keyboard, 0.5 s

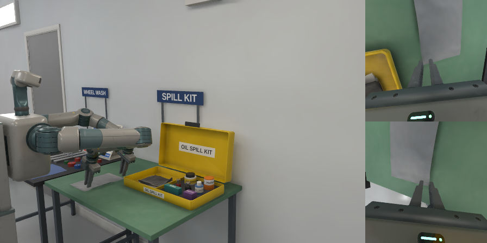R -577 651 1725, -28 93 25, 70 37 -61, 18. L -407 650 1918, -28 93 25, -69 -37 61, 18. Base. Camera 697, 0 16 99, 100 1 0

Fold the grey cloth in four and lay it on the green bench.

R> d9 r23 w5 i1 q12 l4 L> a43 r24 w25 k3 q13 l3
